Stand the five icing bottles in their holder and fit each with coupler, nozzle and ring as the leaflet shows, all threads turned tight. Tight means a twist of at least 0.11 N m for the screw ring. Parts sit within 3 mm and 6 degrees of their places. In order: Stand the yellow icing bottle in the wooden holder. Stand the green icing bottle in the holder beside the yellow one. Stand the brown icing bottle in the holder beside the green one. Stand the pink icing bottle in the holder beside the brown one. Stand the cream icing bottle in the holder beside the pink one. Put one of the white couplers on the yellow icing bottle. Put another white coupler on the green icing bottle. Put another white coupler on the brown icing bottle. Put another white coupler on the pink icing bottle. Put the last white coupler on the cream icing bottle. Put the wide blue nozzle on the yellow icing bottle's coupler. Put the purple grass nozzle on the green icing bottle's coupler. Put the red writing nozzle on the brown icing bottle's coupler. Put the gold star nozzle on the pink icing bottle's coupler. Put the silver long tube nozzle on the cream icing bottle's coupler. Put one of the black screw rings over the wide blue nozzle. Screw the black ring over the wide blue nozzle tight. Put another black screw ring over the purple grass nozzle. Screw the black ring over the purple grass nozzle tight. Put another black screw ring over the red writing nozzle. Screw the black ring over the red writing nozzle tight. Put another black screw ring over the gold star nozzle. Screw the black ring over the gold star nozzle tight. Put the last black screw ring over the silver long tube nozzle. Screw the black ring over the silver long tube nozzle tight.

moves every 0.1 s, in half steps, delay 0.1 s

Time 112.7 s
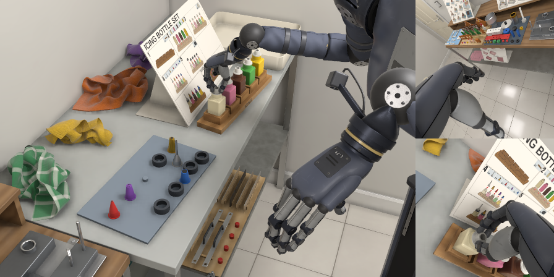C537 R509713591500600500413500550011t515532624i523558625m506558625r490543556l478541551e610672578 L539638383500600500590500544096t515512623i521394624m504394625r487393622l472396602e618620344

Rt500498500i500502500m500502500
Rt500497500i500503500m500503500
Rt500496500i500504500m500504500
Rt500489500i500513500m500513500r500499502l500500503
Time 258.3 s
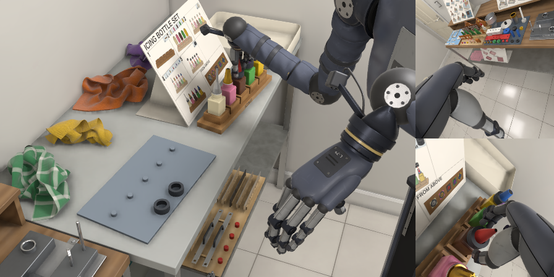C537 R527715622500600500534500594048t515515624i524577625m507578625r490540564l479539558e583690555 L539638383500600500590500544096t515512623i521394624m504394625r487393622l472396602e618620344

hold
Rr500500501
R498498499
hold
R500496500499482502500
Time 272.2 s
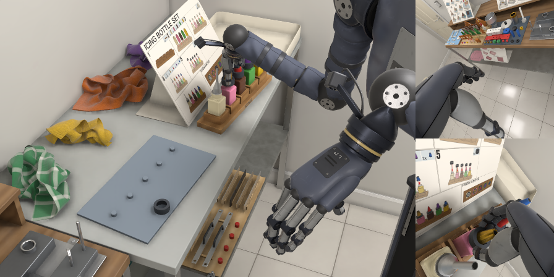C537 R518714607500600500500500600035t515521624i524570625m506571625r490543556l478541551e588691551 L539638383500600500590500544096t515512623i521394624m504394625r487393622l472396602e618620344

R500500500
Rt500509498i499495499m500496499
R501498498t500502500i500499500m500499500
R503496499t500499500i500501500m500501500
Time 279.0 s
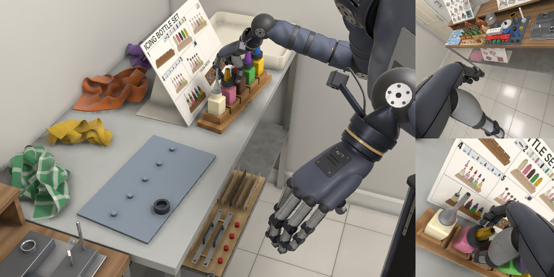C537 R518714607501600500406501533048t515515625i524578626m506578626r490540562l478540557e616671577 L539637383500600500590500544096t515512623i521394624m504394625r487393622l472396602e618620344

R499498502499394502500
R499498502497396501500r500500502e455456557
R497500501497396501500r500500502l500500501
R496500500497394501500
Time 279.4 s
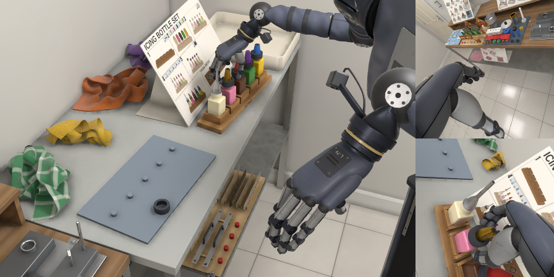C537 R519713607501600500410501456048t515515625i524578626m507578626r490540564l478540558e608660590 L539637383500600500590500544096t515512623i521394624m504394625r487393622l472396602e618620344

R496502500499392502500r500500502
R497502501499392502500l501499501
R498502499500392500500
R499500497500396500500
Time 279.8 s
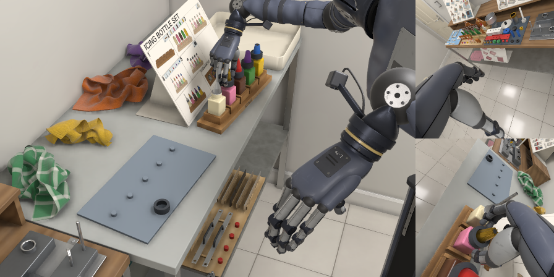C537 R518714607500600500469500405048t515515625i524578626m507578626r490540566l479539559e587653598 L539637383500600500590500544096t515512623i521394624m504394625r487393622l472396602e618620344

R501500498500432500500
R500500500
hold
hold
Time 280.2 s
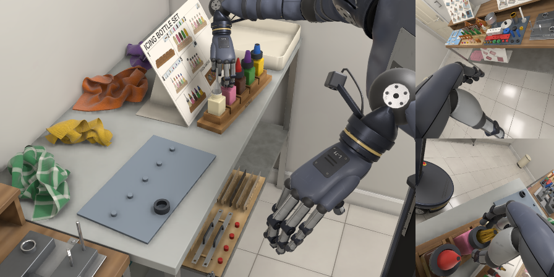C537 R518714607500600500509500400048t515515625i524578626m507578626r490540566l479539559e580650599 L539638383500600500590500544096t515512623i521394624m504394625r487393622l472396602e618620344

Rt500504500i500496500m500496500
R500500500t500506500i500494500m500494500
Ri500494500m500494500
Rt500505500i500494500m500494500
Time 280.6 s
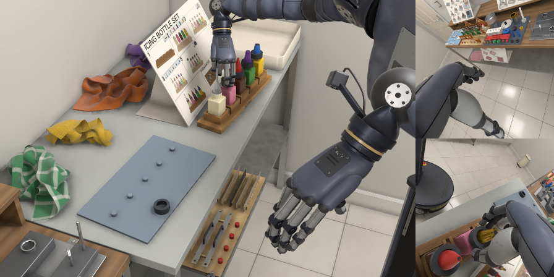C537 R518714607500600500509500400040t515519625i524574626m507574626r490540566l479539559e580650599 L539638383500600500590500544096t515512623i521394624m504394625r487393622l472396602e618620344

Rt500501499i500498499m500498499
Rt501507498i499496499m500496498r500500499l500500499
Rt501513497i499494498m499494497r500500497l500500497
Rt501516497i499493499m499493498l501500497
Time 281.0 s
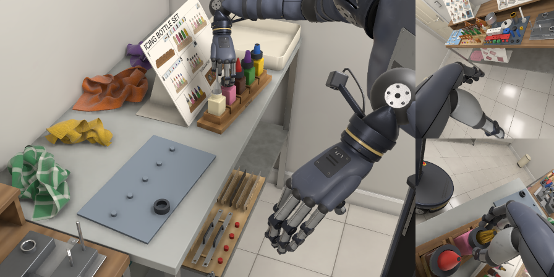C537 R518714607500600500509500400037t515520624i524572625m507572625r491540566l479539559e580650599 L539637383500600500590500544096t515512623i521394624m504394625r487393622l472396602e618620344

R500498500500504500500r500500497
R499500497500540500500r500500497l501501497
R499500497500582500500t501513498e573526489
R503500499500602500500r499500497
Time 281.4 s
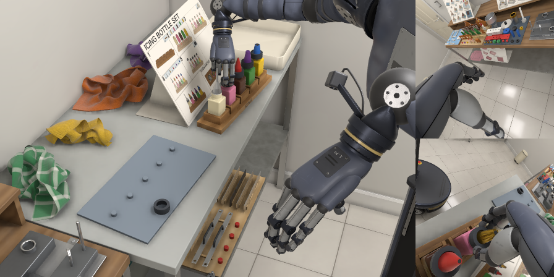C537 R517714607500600500488500401036t515521624i524571625m506572625r491540562l480539555e587653598 L539638383500600500590500544096t515512623i521394624m504394625r487393622l472396602e618620344

R502500501500608500500r499500497l500500498
R499500502502608501500
R497500501502608501500t501514497r500501497l500500498
R500500500500608500500
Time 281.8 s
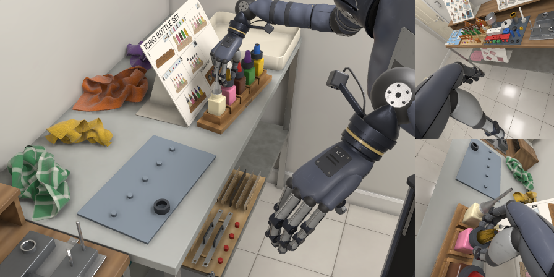C537 R518714607501600500420501439036t515521624i524571626m506572625r490540559l479540553e607660590 L539637383500600500590500544096t515512623i521394624m504394625r487393622l472396602e618620344

R500502500500608500500e556552436
R501502503500608500500r500501499l500501499e532570421
R499502502500608500500
R499502502502608501500e484574415
